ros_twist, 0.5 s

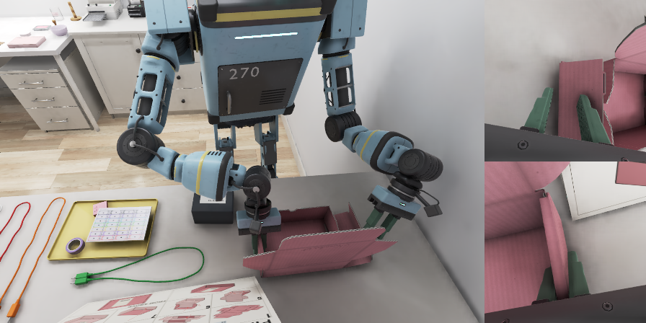R 531 -100 23, 50 -5 -87, -10 -99 0, 9. L 563 208 75, 35 -46 -81, -29 -88 38, 34. Base. Camera 787 -212 693, -66 15 -74, 21 98 1

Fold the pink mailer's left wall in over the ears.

right_twist: {linear: {x: 0.000, y: 0.000, z: 0.000}, angular: {x: 0.00, y: 0.00, z: 0.00}}
right_gripper: {position: 0.000}
left_twist: {linear: {x: 0.006, y: 0.083, z: 0.007}, angular: {x: 0.20, y: 0.26, z: 0.07}}
left_gripper: {position: 0.000}
cmd_vel: {linear: {x: 0.000, y: 0.000}, angular: {z: 0.000}}
